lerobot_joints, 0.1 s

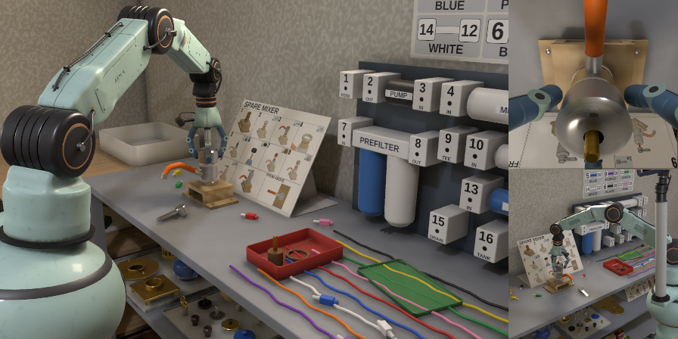R joints -30 49 61 -5 63 -23, 546 319 139, 0 0 -100, 57 82 0, 62, tips 0 -39 146, 34 20 146, -34 20 146. Torso joints 270. Base. Camera -345 -907 547, 63 72 -29, 75 -66 -1
{"j1.pos": -29.7, "j2.pos": 48.7, "j3.pos": 61.2, "j4.pos": -4.6, "j5.pos": 63.2, "j6.pos": -23.5, "grip.pos": 44, "thumb_x.pos": 0.0, "thumb_y.pos": -38.8, "thumb_z.pos": 146.3, "index_x.pos": 33.5, "index_y.pos": 19.5, "index_z.pos": 146.2, "middle_x.pos": -33.8, "middle_y.pos": 19.7, "middle_z.pos": 146.3, "t1.pos": 269.5, "forward.pos": 0.0, "left.pos": 0.0, "turn_left.pos": 0.0}

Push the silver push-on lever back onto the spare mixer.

{"j1.pos": -29.7, "j2.pos": 48.7, "j3.pos": 61.2, "j4.pos": -4.6, "j5.pos": 63.2, "j6.pos": -23.5, "grip.pos": 48, "thumb_x.pos": 0.0, "thumb_y.pos": -42.0, "thumb_z.pos": 146.4, "index_x.pos": 36.4, "index_y.pos": 21.3, "index_z.pos": 146.2, "middle_x.pos": -36.0, "middle_y.pos": 20.7, "middle_z.pos": 145.7, "t1.pos": 269.5, "forward.pos": 0.1, "left.pos": 0.0, "turn_left.pos": 0.0}
